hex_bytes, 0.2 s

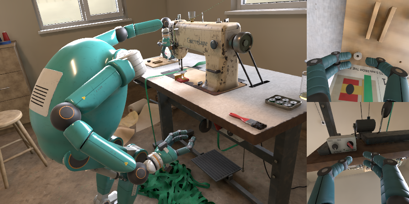R 79 481 744, 80 -14 59, -59 0 80, 26, tips 0 -22 145, 12 21 147, -12 21 147. L 67 365 1552, 1 100 1, -61 -1 79, 30, tips 0 25 130, 12 -22 130, -12 -22 131. Base. Camera 1150, -4 40 92, 99 11 0

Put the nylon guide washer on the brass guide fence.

800800800800800800CB08008008008008008008008008008007FD889800800800D1D8007F2800800826800800826800800800800
